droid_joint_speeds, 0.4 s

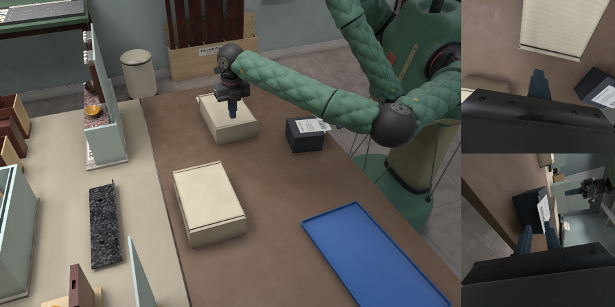R joints 127 -18 -117 127 61 -106 64, 512 198 79, 95 -16 -26, 26 -4 97, 26. L joints 97 31 -86 82 95 -99 -35, 891 124 146, 0 0 -100, -100 -4 0, 0. Torso joints 454. Base. Camera 1163 1107 845, -19 -73 -65, -96 28 -2

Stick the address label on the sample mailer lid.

[0.00, 0.00, -0.01, 0.00, -0.01, 0.00, 0.00, 0.77, 0.00, -0.01, 0.00, -0.01, 0.00, 0.00, 0.00, 1.00, 0.000, 0.000, 0.000, 0.000]
